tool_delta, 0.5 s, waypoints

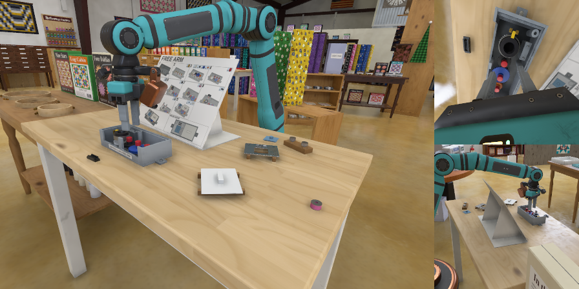R -240 195 646, 0 100 0, 18 0 98, 45. Base. Camera 277, 1 36 93, 100 -4 0

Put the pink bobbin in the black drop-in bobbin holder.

R279419498500500504489 B500500500
